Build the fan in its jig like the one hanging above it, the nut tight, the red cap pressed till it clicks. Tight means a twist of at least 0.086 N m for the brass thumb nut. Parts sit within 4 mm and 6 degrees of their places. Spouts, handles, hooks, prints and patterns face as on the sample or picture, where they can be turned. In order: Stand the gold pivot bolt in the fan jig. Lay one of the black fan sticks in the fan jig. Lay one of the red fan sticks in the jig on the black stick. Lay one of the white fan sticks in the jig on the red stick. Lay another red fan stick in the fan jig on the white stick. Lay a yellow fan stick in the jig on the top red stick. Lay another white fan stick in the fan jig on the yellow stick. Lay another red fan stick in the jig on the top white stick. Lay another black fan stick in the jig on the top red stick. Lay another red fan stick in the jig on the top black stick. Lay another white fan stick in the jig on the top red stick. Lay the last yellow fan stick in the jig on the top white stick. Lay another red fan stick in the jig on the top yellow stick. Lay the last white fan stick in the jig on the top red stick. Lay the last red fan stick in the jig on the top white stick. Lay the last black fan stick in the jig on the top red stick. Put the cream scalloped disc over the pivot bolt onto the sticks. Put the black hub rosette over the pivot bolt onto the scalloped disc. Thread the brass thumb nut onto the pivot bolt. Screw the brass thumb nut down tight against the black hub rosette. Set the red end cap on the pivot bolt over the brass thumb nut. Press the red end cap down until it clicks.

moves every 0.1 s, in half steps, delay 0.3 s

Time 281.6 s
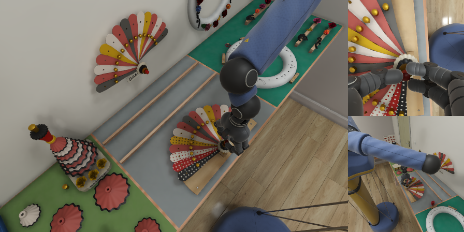C559 R537680323499600502557503418005t500483659i515509659m485514661e600555400

R500506497
hold
hold
Rt500502499m500497499
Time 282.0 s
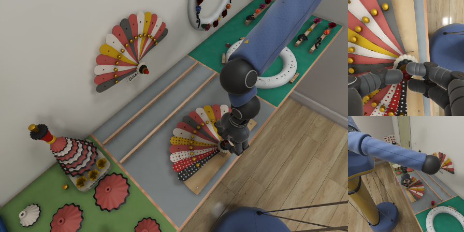C559 R537681323499600502557503418005t500483659i515509659m485514661e600555400

Rt500501500m500499500
Rt500499500i500501500m500501500
Rt500497500i500503500m500502500
Rt500496500i500504500m500504500
Ri500507500m500504500
Rt500499500i500506501
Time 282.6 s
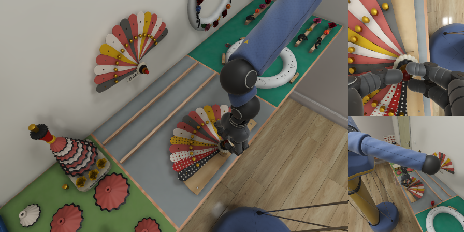C559 R537681323499600502557503418005t500483659i515509659m485514661e600555400

Rt500501500
R500496497
R500488497m500500499
R500478494
